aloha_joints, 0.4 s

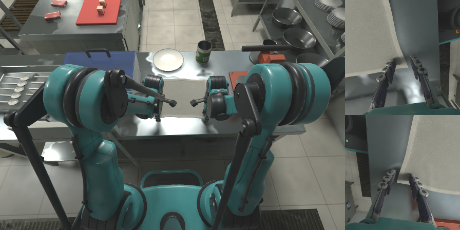R joints 1 27 153 0 89 92, 448 -186 24, 0 0 -100, 100 -6 0, 40. L joints -16 29 150 0 89 103, 458 58 24, 0 0 -100, -100 6 0, 41. Torso joints 109. Camera 47 -2 798, 47 -1 -88, -3 -100 0
[-0.279, 0.508, 2.616, -0.001, 1.562, 1.791, 0.35, 0.017, 0.465, 2.662, -0.001, 1.561, 1.613, 0.35, 0.109]

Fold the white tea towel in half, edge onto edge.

[-0.274, 0.528, 2.608, -0.001, 1.562, 1.786, 0.21, 0.018, 0.487, 2.653, -0.001, 1.566, 1.612, 0.21, 0.109]
